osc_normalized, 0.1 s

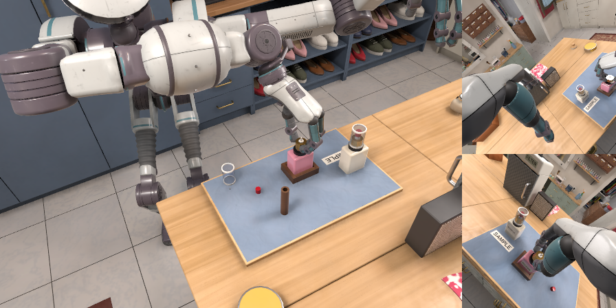R 518 415 1004, -1 0 -100, 82 58 -1, 17, tips 21 40 152, 34 77 154, 9 79 154. L 455 699 1234, 0 0 -100, -100 0 0, 119, tips 21 14 152, 30 -130 154, 6 -130 154. Camera 1145 214 1606, -71 3 -70, 13 99 -8

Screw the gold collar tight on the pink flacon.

[0.004, -0.004, -0.001, 0.005, -0.003, -0.255, 0.96, -0.001, 0.009, 0.004, 0.000, 0.000, 0.000, 0.000, 0.000, 0.000, 0.001, -0.001, 0.000, 0.000, 0.000, 0.000, -1.00, 0.000, 0.000, 0.000, 0.000, 0.000, 0.000, 0.000, 0.000, 0.000]
